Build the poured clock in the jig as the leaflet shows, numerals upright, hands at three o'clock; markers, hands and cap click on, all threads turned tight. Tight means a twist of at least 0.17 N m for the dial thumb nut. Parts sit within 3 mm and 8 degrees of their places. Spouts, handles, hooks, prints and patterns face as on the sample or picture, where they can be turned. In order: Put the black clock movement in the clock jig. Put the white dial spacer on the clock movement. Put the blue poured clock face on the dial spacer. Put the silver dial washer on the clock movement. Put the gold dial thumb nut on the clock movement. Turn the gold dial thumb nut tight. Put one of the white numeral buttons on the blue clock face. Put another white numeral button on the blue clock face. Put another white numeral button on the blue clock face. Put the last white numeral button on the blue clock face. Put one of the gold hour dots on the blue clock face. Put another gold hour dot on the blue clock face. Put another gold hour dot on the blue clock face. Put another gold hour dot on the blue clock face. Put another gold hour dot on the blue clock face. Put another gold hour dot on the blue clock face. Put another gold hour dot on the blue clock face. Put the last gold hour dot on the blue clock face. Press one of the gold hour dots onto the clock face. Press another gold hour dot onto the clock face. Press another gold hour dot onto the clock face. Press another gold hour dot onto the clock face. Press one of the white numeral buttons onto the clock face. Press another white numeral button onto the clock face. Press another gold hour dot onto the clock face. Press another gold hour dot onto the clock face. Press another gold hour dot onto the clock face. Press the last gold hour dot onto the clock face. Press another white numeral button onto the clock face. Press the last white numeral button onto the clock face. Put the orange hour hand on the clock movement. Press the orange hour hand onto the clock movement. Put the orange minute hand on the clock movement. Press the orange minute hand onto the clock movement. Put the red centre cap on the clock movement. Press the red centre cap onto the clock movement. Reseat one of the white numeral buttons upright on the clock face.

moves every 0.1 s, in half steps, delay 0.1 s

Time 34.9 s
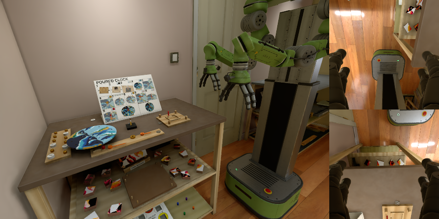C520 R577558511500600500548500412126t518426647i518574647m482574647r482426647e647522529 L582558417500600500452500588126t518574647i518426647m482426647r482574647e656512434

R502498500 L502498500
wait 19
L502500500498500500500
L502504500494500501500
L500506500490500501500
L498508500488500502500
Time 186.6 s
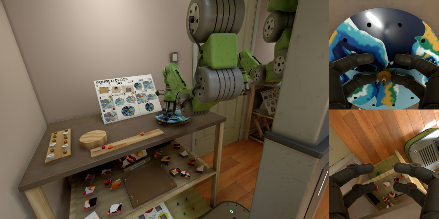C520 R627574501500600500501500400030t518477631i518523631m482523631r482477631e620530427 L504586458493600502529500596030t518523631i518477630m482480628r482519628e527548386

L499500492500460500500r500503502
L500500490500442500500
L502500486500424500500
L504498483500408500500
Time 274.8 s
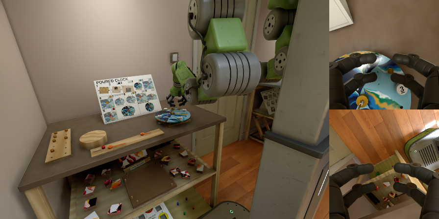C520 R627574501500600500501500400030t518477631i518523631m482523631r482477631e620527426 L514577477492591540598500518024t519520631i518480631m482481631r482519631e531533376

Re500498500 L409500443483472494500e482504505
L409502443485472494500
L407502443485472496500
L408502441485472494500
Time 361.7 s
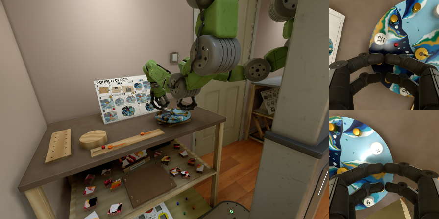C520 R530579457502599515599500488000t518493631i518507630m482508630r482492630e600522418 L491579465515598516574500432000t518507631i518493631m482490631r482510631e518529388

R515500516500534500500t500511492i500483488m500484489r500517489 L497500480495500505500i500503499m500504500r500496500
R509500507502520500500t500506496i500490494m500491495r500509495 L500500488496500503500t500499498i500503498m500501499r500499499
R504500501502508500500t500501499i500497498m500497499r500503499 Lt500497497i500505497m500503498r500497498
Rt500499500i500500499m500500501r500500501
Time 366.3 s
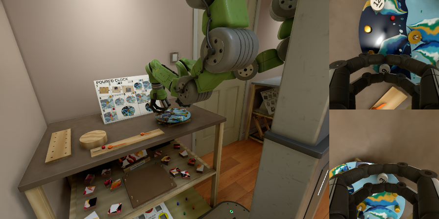C520 R530579471506599514592500462000t518493629i518505629m482506629r482495629e593521425 L491579450506599514592500462000t518507629i518494629m482494630r482506630e525531375

R496518501502500500500m500500499 L506518497t500486490i500520484m500523481r500477481
R498524500t500509494i500488491m500488491r500512491 L504524499t501491493i500515489m500518486r500482486
R502524500t500516488i500478482m500478482r500522482 L502528500t501496496i500509493m500511492r500489492
R504518497t500499502i500503503m500502502r500498502 L504530497t500500499i500503498m500505497r500495497
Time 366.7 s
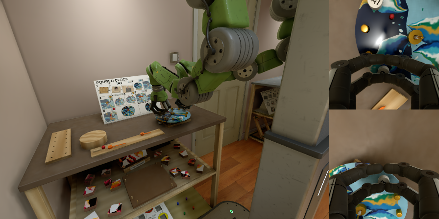C520 R529582471506599515592500461000t518491629i518507629m482507629r482493629e593522425 L491582450506599514592500462000t518505628i518495628m482495629r482505629e525531375

R504510499t500499503i500502503m500501503r500498503 L505534495t500504501i500497501m500499501r500501501
R504510499t500497503i500504503m500503503r500496503 L507544495500502498500i500496501m500499502
R502512502t500498500i500501500m500503501r500497502 L507550495i500497501m500499503r500502503
Rt500507493i500488490m500491493r500509493 L505550495t500496498i500505497m500504501r500497501
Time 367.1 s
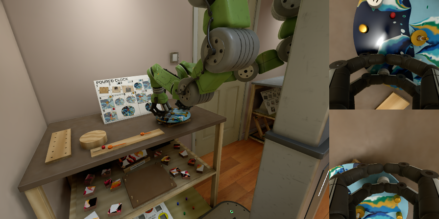C520 R529584471505599515592501462000t518492630i518507630m482506628r482494628e593523425 L491585451504599515592502461000t518508629i518494628m482494626r482505625e525532375

R500516502t500515487i500477480m500482484r500519484 L505544493t500488492i500518488m500514495r500487495
R502526502t500518485i500475477m500478480r500523480 L505530495t500481486i500526478m500522487r500479488
R502534502t500512492i500481486m500483488r500517488 L503518495t500485489i500521482m500520489r500481490
R506542501t500508495i500486490m500487494r500512494 L501508496t500490493i500516488m500516493r500485494
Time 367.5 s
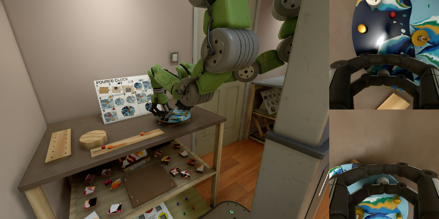C520 R529585471505599515592501462000t518494627i518505627m482506624r482494624e593524425 L491585451504599514592502461000t519506627i518495627m482493623r482505622e525532375

R508548499t500503498i500492495m500492500r500506500 L500502498t500494496i500511492m500512497r500490497
R510548499t500499499i500498498m500497504r500501504 Lt500498498i500505496m500507499r500496499
R510542499t500495502i500504502m500502508r500495508 L498506500t500503501i500499500m500501502r500501502
R506526499i500505502 L498506500t500505502i500495502m500498503r500504503
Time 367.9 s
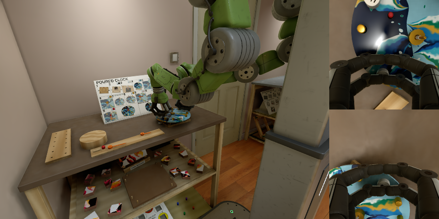C520 R529586471503599514592502462000t518493628i518504627m482508621r482495621e593524426 L492584450505599514592501461000t519506627i518495627m482493626r482505626e525532375

R504508499t500496501i500507502m500504508r500493508 L498504500m500497503r500504503
R502494498503502495500t500501499i500499498m500500505r500498506 L498498500t500503501i500495502m500495503r500506503
R500482500t500507496i500491494m500495500r500504501 L500490500t500503502i500496502m500492504r500508504
R498474502t500511494i500485490m500489494r500510495 L502478498i500496501m500492503r500508503
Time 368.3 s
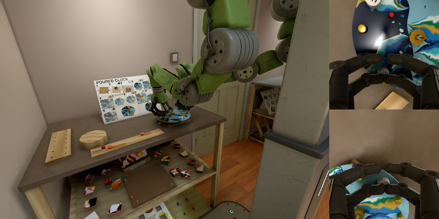C520 R529585471505599513592500461005t518489629i518510629m482508626r482493625e593524425 L491584450506599514592500461004t519511629i518491629m482492627r482508627e525532375

R495472505t500510495i500485492m500488493r500512493 L508472489t500499501i500500501m500498502r500502502
R483478519t500509496m500488493r500512493 L524478472t500496500i500502501
R472486532t500499504i500502505m500505505r500496505 L537488460
R472492532i500502504 L533496465t500496500i500504500m500503500r500497500
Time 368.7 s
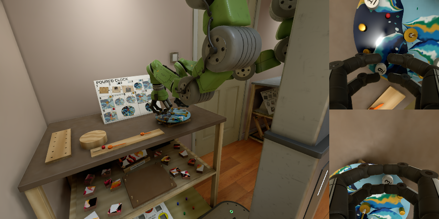C520 R527580474506599514592500461000t518494627i518505627m482506626r482494626e590521427 L493580448506599514592500461006t519511631i518489630m482487631r482513631e527531372

R479498523i500502503m500504504 L524500474t500497500i500504500m500503500r500497500
R490500512m500501501r500500501 Lt500497500i500504500m500504500r500496500
Rt500501500m500499501 L505500495t500497500i500504500m500504500r500496500
Rm500498500r500503500 Lm500504500r500496500
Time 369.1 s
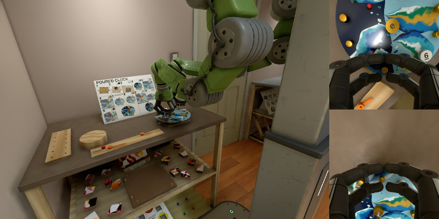C520 R522579479506599514592500461000t518492631i518507631m482510630r482491631e585519431 L498579442506599515592500461000t519507631i518492631m482490631r482510631e531531366

Rm500497500 Lm500504500r500496500
R502500500t500498500i500501500m500501500r500499500 L502502500t500498498i500505497m500503498r500498498
R498508500t500507494i500489492m500489492r500511492 L504510499t500497498i500506497m500503498r500497498
R494518503t500515488i500478482m500479483r500521482 L506518497500498500500m500503498
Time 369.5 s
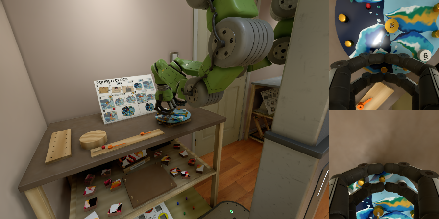C520 R522579479506599515592500461000t518492631i518507631m482508631r482493631e585519431 L499579442506599514592500461000t519506631i518493632m482493631r482507631e531531366

R498526502t500519484i500473475m500473476r500527476 L504524497i500505498
R502526500t500514489i500479483m500479483r500521483 L504526497500500500500t500498499
R504518497t500509493i500484488m500485489r500515489 L504528497i500504498
R504510497t500505496i500490493m500490494r500510494 L506534497t500498498i500504497
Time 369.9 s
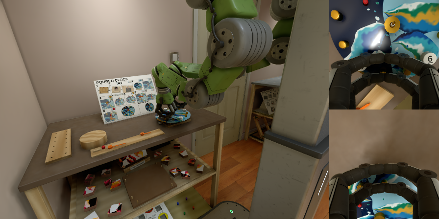C520 R521584480506599515592500461000t518495628i518505628m482506628r482495628e584521431 L499583442506599514592500461000t519506631i518494632m482494629r482506629e531532365

R504512497t500501499i500496497m500496498r500504498 L505542495m500501501r500498501
Rt500496501i500503501m500503502r500498501 L505548493t500499498i500503497
R502512500m500504502r500497502 L505548493
R502516500 L505542493
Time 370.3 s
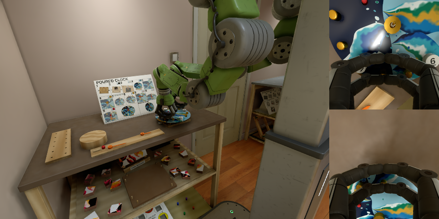C520 R521584479505599515592501461000t518493629i518505628m482506627r482494628e584521432 L499585442504599515592502461000t519506631i518494631m482494625r482507625e531532366

R502526502t500504497i500494496m500497498r500504498 L503528493
R504538501t500513491i500483487m500486490r500514490 L501516494
R508548499t500519485i500474477m500477482r500522483 L501508496e501508494
R512552498t500515489i500478482m500479488r500519489 L499506496
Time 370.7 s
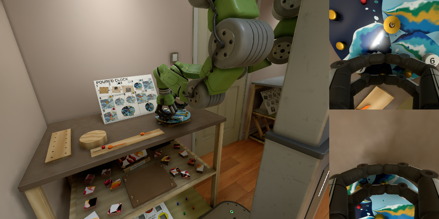C520 R521585479504599515592502461000t518493628i518504627m482507624r482495623e584521432 L500585442504599514592502461000t519507630i518494630m482493625r482506626e531532366

R512548498t500510493i500483488m500484495r500514496 L500506498
R512542498t500506496i500488492m500488501r500510502
R510526499t500502498i500494496m500493504r500505505 L498508500
R506508497t500491503i500511503m500505508r500492509 L498506500t500499499i500502499r500500501
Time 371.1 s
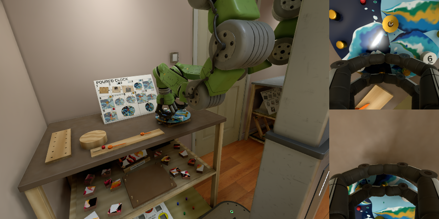C520 R521586480502599514592503461000t518494627i518505627m482508621r482495620e585523432 L500584442505599514592501461000t519507630i518494630m482493628r482505628e531533366

R504494499t500491503m500506508r500490511 L498500500t500501499i500500499m500500501r500501501
R500482500m500507506r500488510e496486499 L500492500t500504500i500496500m500497502r500504502
R496474501t500498501i500504502m500505505r500490510e494480501 L502482500t500505501i500494500m500495502r500505502e500494498
R490472501t500502501i500500501m500501502r500498504 L512474496t500499501i500501501m500501502r500499501e502498498
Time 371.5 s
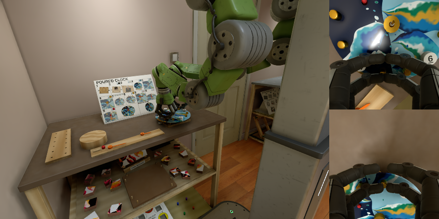C520 R521583480505599514592501461012t518486630i518514630m482512629r482489630e584521431 L499583442506599514592500461000t519508630i518493630m482493629r482507629e531532365

R474478504t500504500i500498500m500497500r500506498 L533478489m500503501r500497501
R457486508t500504500i500497500m500496500r500509496 L548486485t499496500r500496500
R459494510t500504500i500497500m500496500r500508497 L544496485t499500499i500500499m500501499r500500499
R469498509i500496500m500496500r500506499 L533500489t500494496i500509494m500509494r500491494
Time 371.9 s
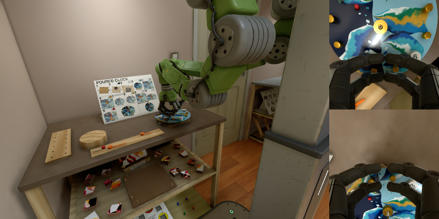C520 R515579481506599514592500461009t518489631i518513631m482511631r482489632e579517434 L505579440506599514592500461000t519508631i518493631m482493631r482507631e533532362

R484498504t500503500i500496500m500495500 L519500495t500487491i500519486m500519486r500481486
Rt500503500i500496500 Lt500481486i500527477m500527477r500473477
Rt500504500i500496500m500496499 Lt500486490i500521483m500522483r500478483
Rt500499500i500500499m500498499r500502499 Lt500491493i500515489m500516489r500484489
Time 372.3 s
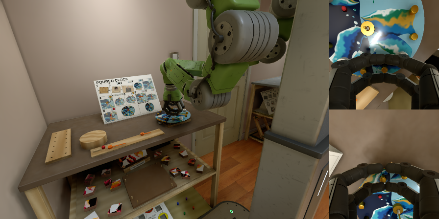C520 R511579482506599514592500461001t518492631i518509631m482507632r482494632e575515436 L509579439506599514592500461000t518505629i518495629m482495629r482505629e534531360

Rt500505496i500491494m500489493r500511493 Lt500496496i500509493m500510493r500490493
Rt500512490i500481486m500479484r500521484 Lt500500499i500503498m500504498r500496498
R500506500t500519485i500473478m500471475r500529474 L502506500t500503500i500498500m500499500r500501500
R498516500t500514490i500479485m500476481r500524481 L504514499
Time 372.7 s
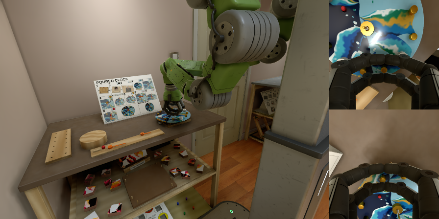C520 R511579482506599515592500461000t518495629i518506629m482506631r482495631e575515435 L509579439506599514592500461000t518506629i518495629m482494629r482505629e534531360

R498524498500498500500t500509494i500485490m500483487r500518487 L504522497
R500526498t500504497i500491494m500489492r500512492 L504526497t500496497i500506496m500507495r500494495
R504522497t500500499i500497498m500495496r500505496 L504526497t500488492i500517487m500518486r500483486
R506514499t500497500i500502500m500499499r500500499 L504528497t500482486i500525478m500525477r500475477
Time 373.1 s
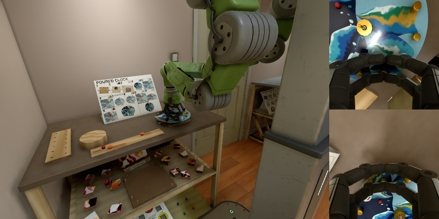C520 R510583482506599515592500462000t518495629i518505629m482506630r482496630e574516436 L510583439506599514592500461000t518508629i518494629m482494629r482507629e534532359

R506516499m500499500 L504536497t500487491i500519485m500520485r500479485
R504516499t500499500m500500501 L506544497t500492494i500514490m500515492r500485492
Rt500504498i500494497m500494497r500506497 L505544495t500496497i500509494m500509498r500491498
Rt500512492i500483488m500484488r500517488 Lt500500499i500502498m500504503r500496503
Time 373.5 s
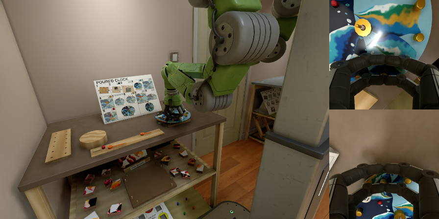C520 R510584482505599515592501462000t518492629i518507629m482506628r482494628e574516436 L510585439504599515592502461000t518506627i518495627m482494623r482506623e534533359

R504524501t500518485i500475478m500476478r500525477 L503532495t500504502i500496502m500499507r500502507
R506536499t500513490i500481484m500481485r500520484 L503520495
R510546499t500508494i500486490m500486491r500515491 L501510496
R512556498t500504497i500492494m500491497r500510497 L502504498t500496498i500506497m500504503r500496503
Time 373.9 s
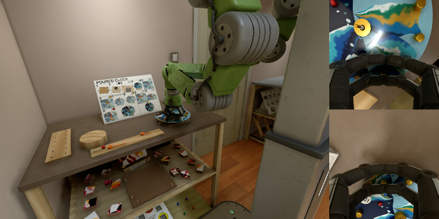C520 R510584482504599515592502462000t518495628i518505628m482506625r482494626e574517436 L510585439504599514592502461000t518508628i518494628m482493623r482506622e534533359

R514558498t500500499i500498498m500496503r500504502 L500504500t500487492i500518487m500515493r500486493
Rt500496501i500504501m500500507r500498507 Lt501481485i500526477m500524481r500477480
R514540496t500496502i500504502m500500508 L498506500t501485489i500522482m500522483r500480483
R510520497t500495501i500506501m500503508r500496508 L498504502t500490493i500517487m500517488r500484488
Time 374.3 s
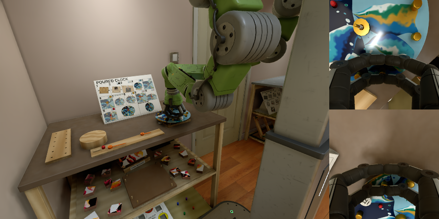C520 R510586483502599514592504462000t518494628i518506627m482507621r482494621e575518436 L510584439505599514592501461000t518506627i518495627m482494626r482505627e534533360

R506504497t500498500i500501500m500505507r500495507 L498500502t499492494i500514490m500514491r500487490
R502490498t500503497i500495496m500501503r500499503 L498494502t500499498i500504496m500504497r500496497
R497478496t500508495i500488493m500495498r500504498 L500484502t500507502i500493502m500493503r500507503
R495468497t500512494i500483491m500487493r500512494 L506474501502500500500t500509503i500492504m500490504r500510504
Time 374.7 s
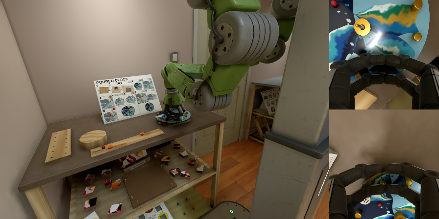C520 R511585482504599514592501462005t518489629i518510628m482508626r482493625e574517436 L510584439506599514592500461000t518506627i518495627m482494626r482505627e534533359

R483472492t500513494i500483491m500481490r500519490 L523474503508500497500t500503503i500495504m500494504r500505504
R463482485t500508497i500489495m500487495r500513495 L545480505515500494500t500500502r500502502
R455490484t500498504i500502504m500505505r500494505 L550488509517500493500m500500501r500500501
R462496488t500498503i500502503m500504503r500496504 L539496506515500494500t500497500i500502500m500501500r500498500
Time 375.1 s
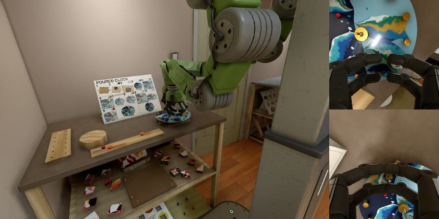C520 R506579481506599515592500462000t518494628i518505628m482506627r482495627e570514436 L515579441508598520592500462007t519512630i518489631m482487630r482512631e535531356

R477500493t500496501i500503501m500506501r500494502 L525500504509500495500t500497500i500503500m500502500r500498500
Rt500498499i500501499m500502500r500498500 Lt500497500i500503500m500503500r500497500
Rt500508493i500488490m500488491r500512490 Lt500497500i500504500m500503500r500497500
R504498499t500516488i500478482m500476482r500524481 Lt500497500m500503500r500496500
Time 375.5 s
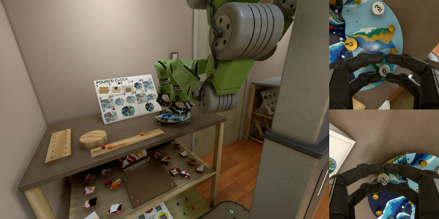C520 R500579479506599515592500462001t518491630i518507630m482511629r482490630e565511437 L520578442511596527592500462001t519509631i518492631m482488630r482510631e536532353

Rt500518486i500475478m500474478r500526478 Lt500497500i500503500m500504500r500496500
Rt500499503i500502503m500502504r500498504 Lm500504500r500496500
R502502500 L502502500m500504500
R498510500t500498503i500503503 L504510501t500499499i500504498m500502499r500498499
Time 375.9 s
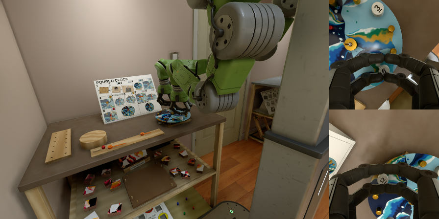C520 R500579479506599515592500462000t518494628i518505628m482506627r482495627e566511437 L520578442511596527592500462000t519506631i518493632m482492631r482506631e536532353

R498518500t500497500i500503501m500503501r500496501 L506518501t500498498i500505497m500503498r500497498
R500524498t500503496i500494495m500494495r500505495 L504524499
R502524498t500511490i500482485m500483486r500517486 L502526500r500497498
R504518497t500518485i500473476m500474477r500526477 L504526499r500497498
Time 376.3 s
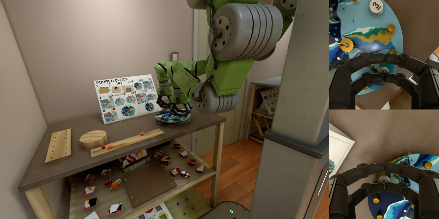C520 R499583480506599515592500462000t518492630i518507630m482508630r482492629e565512437 L521582442511596526592500461000t519506631i518494631m482493630r482506631e536532352

R506512499t500515489i500478482m500479483r500522483 L506536497
R506512501t500510493i500483488m500484489r500517489 L504544497m500502501
R502512502t500496503i500504503m500504504r500496504 L504550497i500503498
Rt500498503i500503503m500502504r500497504 L504550497t500499499m500502503
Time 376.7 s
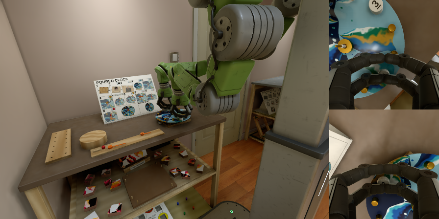C520 R500584479505599515592501462000t518494627i518505627m482506626r482494626e565512437 L521584443510596527592501462000t519506631i518494631m482493626r482506626e536533353

R503516504t500498503i500504503m500503504r500497504 L503546495
R505530505 L501534496r500497505
R507544505t500501500i500500501r500497503 L501520496
R511556504i500499500m500503504 L501512496
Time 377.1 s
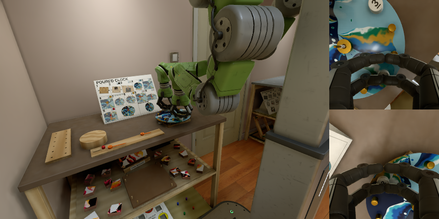C520 R500584479504599515592502462000t518492630i518508630m482507627r482494626e565513437 L521584443509596526592502462000t519507631i518494631m482492625r482505624e535533353

R515562504499502496500t500502500i500502500m500504505r500491505 L499510496
R514562502i500502500m500505507r500490507 L498510498
R514554502t500502500m500506508r500489508
R510534502m500507509r500488509 L496512501
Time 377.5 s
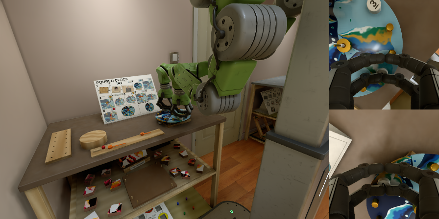C520 R499586479502599513592503462000t518493630i518508630m482509621r482494621e565513438 L522583442510596527592501461000t519507631i518494631m482491629r482503628e536533353

R506514501t500499500m500511509 L496510501m500503500
R502496502t500498500i500502501m500510509r500490509 L498504500t500501499i500500499m500501501r500502501
R500480502t500496500i500501500m500506508r500494508 L498494500t500504500i500496500m500498502r500504502
R502470500t500496500i500501500m500500505r500499505 L500480500t500505500i500494500m500496502r500506502e500502500
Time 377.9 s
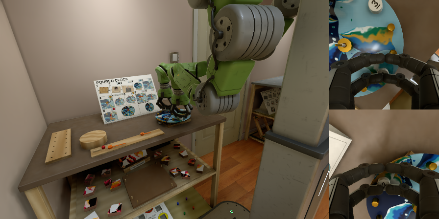C520 R499585479504599513592501461000t518493631i518510631m482512626r482489626e565513438 L521583442511596527592500461000t519507630i518494631m482493629r482505629e536533353

R502462498r500502502 L502468498
R504460497t500499500r500503500 L503462495t500501500i500497500
R504466497m500498500r500502500 L504466497
R504482497 L504482499
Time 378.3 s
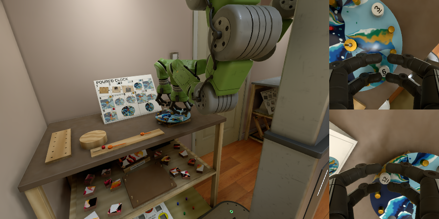C520 R499578480505599514592501461005t518489630i518510631m482512631r482488631e565511437 L521577442511596527592500462007t519512630i518489631m482489631r482511631e536532353

L502496500i500501500m500501500
Rm500499500r500501500
R502500500 Lt500499500r500499500
R506498499 L498500500500502500500t500503500i500497500m500496500r500503500
